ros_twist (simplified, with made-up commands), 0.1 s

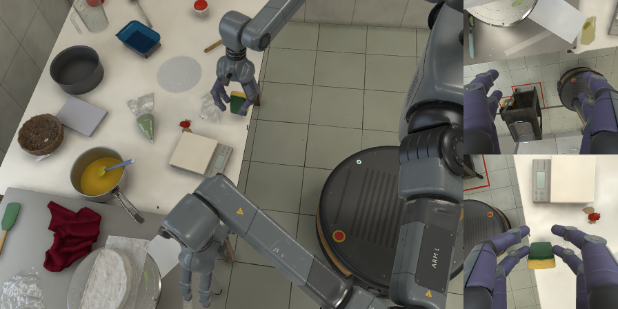R 610 22 771, 0 33 -95, 100 2 0, 39, tips 22 -29 176, 22 29 176, -22 31 176, -22 -31 176. L 462 543 935, 0 0 -100, 0 -100 0, 151, tips 22 88 176, 22 -88 176, -22 -88 176, -22 88 176. Camera 230 742 1952, 24 -41 -88, -93 -34 -10

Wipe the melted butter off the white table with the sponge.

right_twist: {linear: {x: -0.011, y: 0.048, z: 0.026}, angular: {x: 0.00, y: 0.00, z: 0.00}}
right_gripper: {position: 0.039}
right_thumb: {thumb_x: 0.000, thumb_y: 0.000, thumb_z: 0.000}
right_index: {index_x: 0.000, index_y: 0.000, index_z: 0.000}
right_middle: {middle_x: 0.000, middle_y: 0.000, middle_z: 0.000}
right_ring: {ring_x: 0.000, ring_y: 0.000, ring_z: 0.000}
left_twist: {linear: {x: 0.000, y: 0.000, z: 0.000}, angular: {x: 0.00, y: 0.00, z: 0.00}}
left_gripper: {position: 0.151}
left_thumb: {thumb_x: 0.000, thumb_y: 0.000, thumb_z: 0.000}
left_index: {index_x: 0.000, index_y: 0.000, index_z: 0.000}
left_middle: {middle_x: 0.000, middle_y: 0.000, middle_z: 0.000}
left_ring: {ring_x: 0.000, ring_y: 0.000, ring_z: 0.000}
